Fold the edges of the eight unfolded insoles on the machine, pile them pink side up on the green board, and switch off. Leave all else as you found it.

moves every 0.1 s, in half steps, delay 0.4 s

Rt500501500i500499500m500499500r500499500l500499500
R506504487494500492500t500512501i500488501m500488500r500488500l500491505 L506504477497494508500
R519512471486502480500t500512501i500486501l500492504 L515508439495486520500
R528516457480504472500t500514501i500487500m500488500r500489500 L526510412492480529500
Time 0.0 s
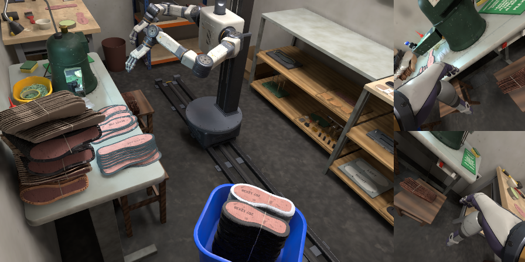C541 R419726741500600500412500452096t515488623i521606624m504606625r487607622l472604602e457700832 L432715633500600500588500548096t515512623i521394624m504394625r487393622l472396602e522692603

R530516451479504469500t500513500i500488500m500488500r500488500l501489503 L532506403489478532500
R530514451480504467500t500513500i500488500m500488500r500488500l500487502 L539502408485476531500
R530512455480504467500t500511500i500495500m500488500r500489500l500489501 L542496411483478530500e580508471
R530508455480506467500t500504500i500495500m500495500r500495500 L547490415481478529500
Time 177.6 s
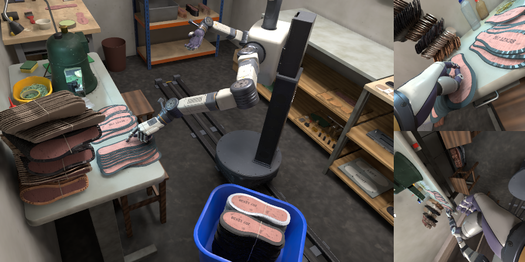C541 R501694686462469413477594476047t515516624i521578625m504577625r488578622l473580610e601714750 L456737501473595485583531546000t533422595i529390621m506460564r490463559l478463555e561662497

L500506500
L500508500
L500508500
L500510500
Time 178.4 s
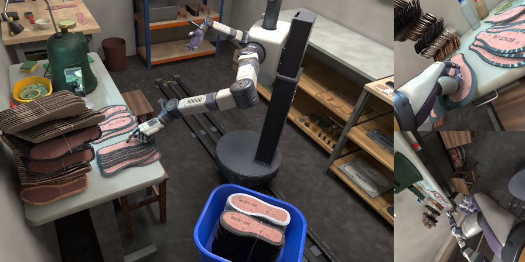C541 R501694686462469413477594476047t515516624i521578625m504577625r488578622l473580610e601714750 L456738501473595485583531546000t533422595i529389621m506460564r490463559l478463555e561662498

Li499503501
hold
hold
L504502501
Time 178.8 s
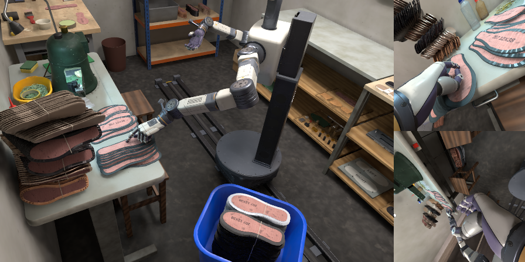C541 R501694686462469413477594476047t515516624i521578625m504577625r488578622l473580610e601714750 L455737501473595485583531546000t533422595i529389621m506460564r490463559l478463555e561662498

L511504504
L520504509i499504502
L525502513
L530502517
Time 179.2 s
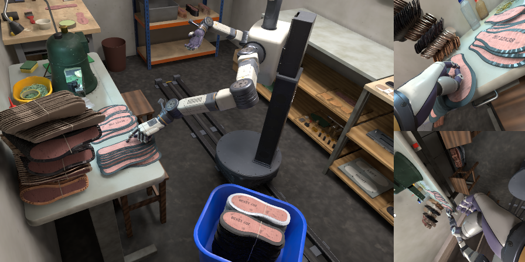C541 R501694686462469413477594476047t515516624i521578625m504577625r488578622l473580610e601714750 L456737501473595485583531546000t533422595i529389621m506460564r490463559l478463555e561662498

L534504518
L536504519
L536506519e527504497
L535504516i498506502e535522495
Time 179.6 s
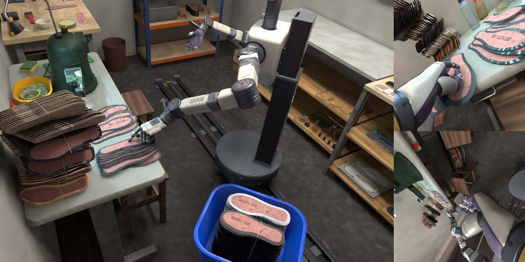C541 R501694686462469413477594476047t515516624i521578625m504577625r488578622l473580610e601714750 L459738503473595485583531546000t533422595i529388621m506460564r490463559l478463555e563661497

L528504516i498508503e535536495
L518498510i498507502e529528497
L509490505i498508502
L506470502i499507502
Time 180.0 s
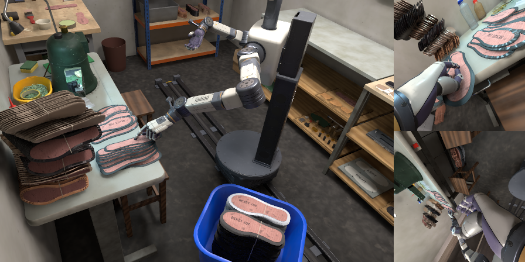C541 R501694686462469413477594476047t515516624i521578625m504577625r488578622l473580610e601714750 L465738507472595485583531546000t533422595i529387621m506460564r490463559l478463555e567661497

L509448505
L518430510i500499500
L527426514i501495499e539484503
L521450512i501495498e534492501
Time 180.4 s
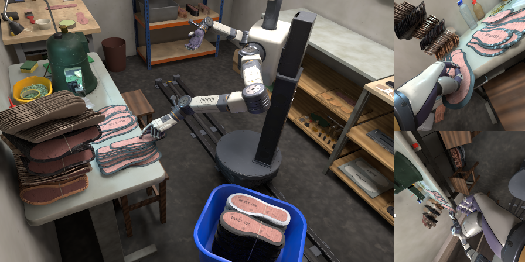C541 R501694686462469413477594476047t515516624i521578625m504577625r488578622l473580610e601714750 L469737509473595485583531546000t533422595i528392622m506460564r490463559l478463555e573665496

hold
hold
Li500499500
hold
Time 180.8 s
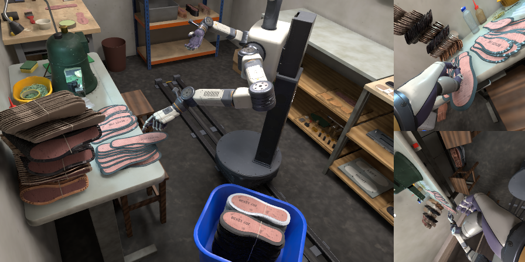C541 R501694686462469413477594476047t515516624i521578625m504577625r488578622l473580610e601714750 L473723511473595485583531546000t533422595i528392622m506460564r490463559l478463555e581662496

hold
hold
hold
hold
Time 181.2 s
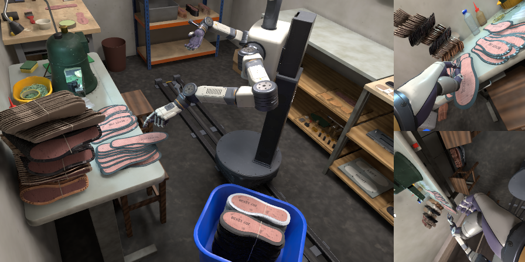C541 R501694686462469413477594476047t515516624i521578625m504577625r488578622l473580610e601714750 L474722511473595485583531546000t533422595i529390621m506460564r490463559l478463555e581662496

Lt500501501
Lt499513514i498501501m500502510r500501503
Lt494538528i495502502m499492537r500502525l501504510
Lt489573528i494504502m499464555r498479554l500497537
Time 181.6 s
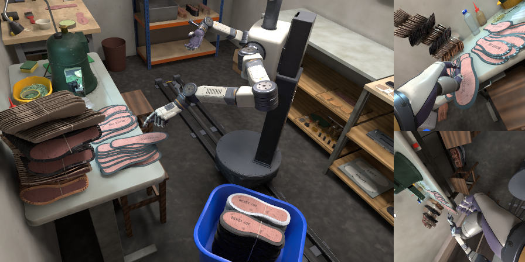C541 R501694686462469413477594476047t515516624i521578625m504577625r488578622l473580610e601714750 L474722511473595485583531546000t533422595i529390621m506460564r490463559l478463555e581662496

Lt487569516i495504502m497442547r497444557l496465552
Lt487552501m497449524r497436535l490434535
Lt492526495m501467504r500457509
Lm501484499r500481498l500467494
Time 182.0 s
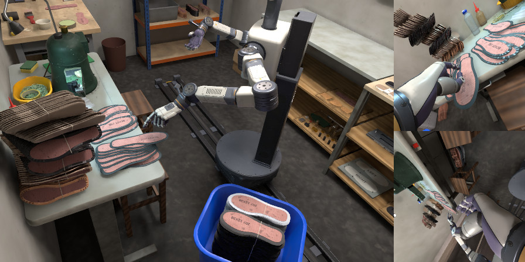C541 R501694686462469413477594476047t515516624i521578625m504577625r488578622l473580610e601714750 L474722511473595485583531546006t530446617i525391623m508459591r490467575l479466561e581662496

Lr500489498l501488495
hold
L501506522513494500500t499484502i500514501m500512500r500510500l501518506
L500520566539480497500t499482502i500515501m500512500r500512500l501508504
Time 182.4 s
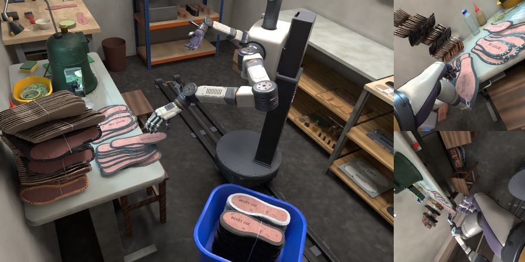C541 R501694686462469413477594476047t515516624i521578625m504577625r488578622l473580610e601714750 L474722511473595485583531546095t517508624i521394624m503402626r487404624l471408608e581662496

L503532607561466494500t500485501i500513500m500512500r500511500l500505502
L506536623569456490500t500490500i500511500m500512500r500511500l500508501e439532498
L512536625570448486500t500488500i500512500m500512500r500511500l500517502
L518534619567440483500t500487500i500512500m500512500r500511500
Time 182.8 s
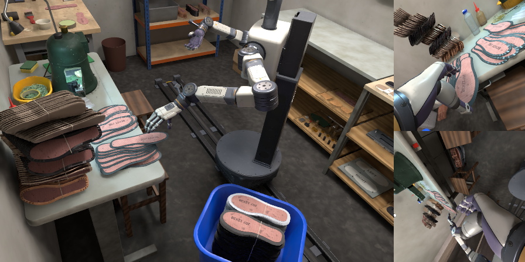C541 R501694686462469413477594476047t515516624i521578625m504577625r488578622l473580610e601714750 L474723514473596490582528550087t515504624i521404626m504401625r487402622l472407607e579663496

L525532610560434481500i500505500m500512500r500511500l500505500
L528528597552428480500t500498500i500505500m500505500r500505500l500502500
L531524581543420481500t500498500m500505500r500505500e427508515
L533524562533414484500t500495499i500505500m500501500e430508518
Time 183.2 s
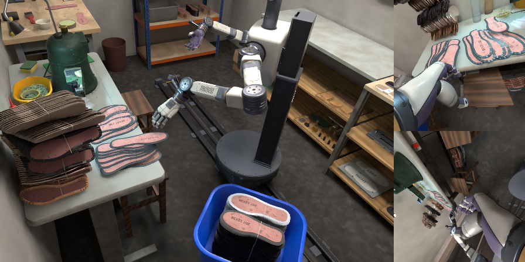C541 R501694686462469413477594476047t515516624i521578625m504577625r488578622l473580610e601714750 L476730540477593528561492579055t515488625i521419625m504416625r487416622l472420609e566668497

L530520540523412489500t500498500i500501500m500502500
L527516520515410495500
L522514497506408502500
L516510478499408510500t500501500
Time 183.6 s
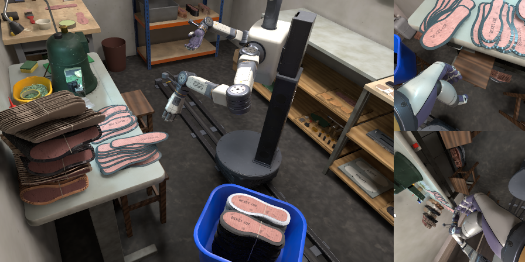C541 R501694686462469413477594476047t515516624i521578625m504577625r488578622l473580610e601714750 L480735557470584545520460589043t515482625i521425625m504424625r487423622l472423609e555669499

L511506463493410519500
L506504451489412526500
L501500443486416533500
L497498435485418543500
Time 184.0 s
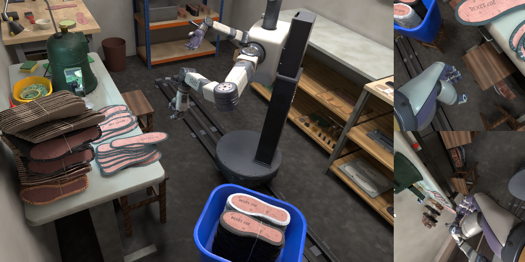C541 R501694686462469413477594476047t515516624i521578625m504577625r488578622l473580610e601714750 L486738561447581525459450576039t515480625i521426625m504426625r487425622l472424609e542669503

L494494432487422550500
L495492430487426557500
L493492430487430561500
L492492432488436566500
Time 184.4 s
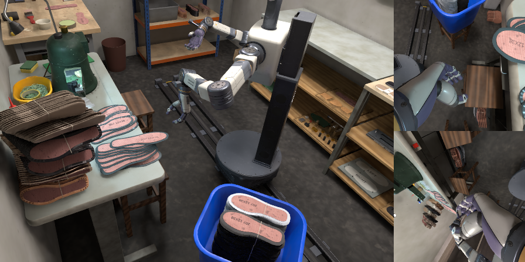C541 R501694686462469413477594476047t515516624i521578625m504577625r488578622l473580610e601714750 L486738549430568481432443546040t515481625i521426625m504426625r487425622l472424609e538669505

L492494432490440571500
L492498432493444574500
L494500443495454564500
L496502469496476535500
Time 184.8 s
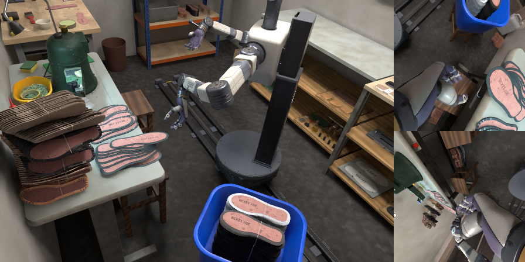C541 R501694686462469413477594476047t515516624i521578625m504577625r488578622l473580610e601714750 L485736535428540444440423522040t515481625i521426625m504426625r487425622l472424609e538670505

hold
L500500500499500502500
hold
hold
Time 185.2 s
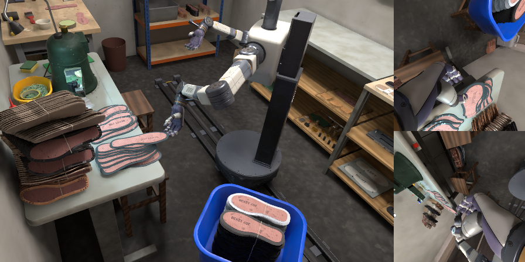C541 R501694686462469413477594476047t515516624i521578625m504577625r488578622l473580610e601714750 L484734521444505417476404510040t515481625i521426625m504426625r487425622l472424609e538670505

hold
hold
hold
hold
